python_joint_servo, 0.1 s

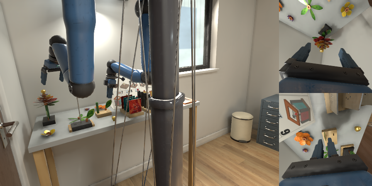R joints 7 -7 117 11 -105 -63, 405 -215 124, 10 18 -98, -86 51 0, 18. L joints -19 10 124 -10 -105 14, 527 98 286, 50 0 -87, 0 100 0, 94. Torso joints 832. Base. Camera -355 595 393, 51 -83 -23, -86 -52 -6
right.servo_j([0.125, -0.123, 2.034, 0.196, -1.824, -1.108])
right.gripper.move(0.018)
left.servo_j([-0.336, 0.178, 2.161, -0.172, -1.834, 0.248])
left.gripper.move(0.094)
torso.move(0.832)
base.move(0.000, 0.000, 0.000)

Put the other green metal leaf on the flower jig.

right.servo_j([0.126, -0.122, 2.018, 0.198, -1.810, -1.110])
left.servo_j([-0.336, 0.179, 2.160, -0.172, -1.834, 0.248])
